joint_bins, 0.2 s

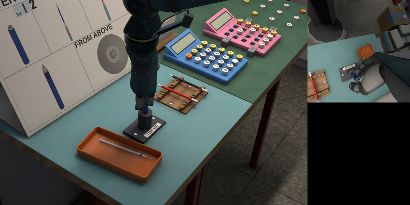R joints -16 23 92 64 -107, 550 107 117, 34 -50 -80, -43 67 -60, 26, tips 16 26 124, 21 68 126, 4 67 125. Torso joints 489. Camera 70 752 735, 45 -63 -63, -79 -61 5

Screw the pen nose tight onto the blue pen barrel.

129 119 141 124 43 71 128 128 128 128 128 128 128 128 128 128
